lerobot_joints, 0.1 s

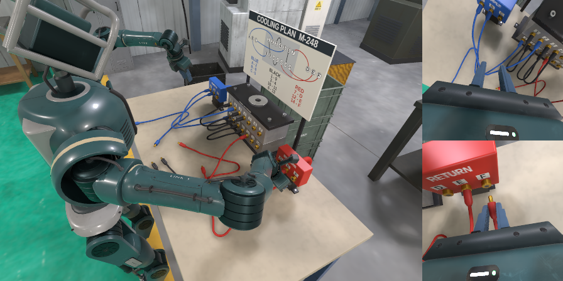R joints 96 43 -123 90 -121 41 68, 606 -262 101, 56 0 -83, 0 -100 0, 16. L joints 113 68 -102 114 -100 85 65, 475 337 290, 37 14 -92, 32 -95 -1, 28. Torso joints 481. Base. Camera 118 -634 808, 33 67 -67, 90 -44 1
{"right_j1.pos": 95.7, "right_j2.pos": 43.3, "right_j3.pos": -123.1, "right_j4.pos": 89.8, "right_j5.pos": -121.4, "right_j6.pos": 41.2, "right_j7.pos": 67.8, "right_grip.pos": 15, "left_j1.pos": 112.7, "left_j2.pos": 68.0, "left_j3.pos": -102.3, "left_j4.pos": 114.3, "left_j5.pos": -100.2, "left_j6.pos": 85.1, "left_j7.pos": 64.7, "left_grip.pos": 26, "t1.pos": 480.6, "forward.pos": 0.0, "left.pos": 0.0, "turn_left.pos": 0.0}

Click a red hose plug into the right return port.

{"right_j1.pos": 95.6, "right_j2.pos": 43.1, "right_j3.pos": -123.0, "right_j4.pos": 89.5, "right_j5.pos": -121.2, "right_j6.pos": 41.3, "right_j7.pos": 67.6, "right_grip.pos": 0, "left_j1.pos": 112.7, "left_j2.pos": 68.0, "left_j3.pos": -102.3, "left_j4.pos": 114.3, "left_j5.pos": -100.2, "left_j6.pos": 85.1, "left_j7.pos": 64.7, "left_grip.pos": 26, "t1.pos": 480.6, "forward.pos": 0.0, "left.pos": 0.0, "turn_left.pos": 0.0}
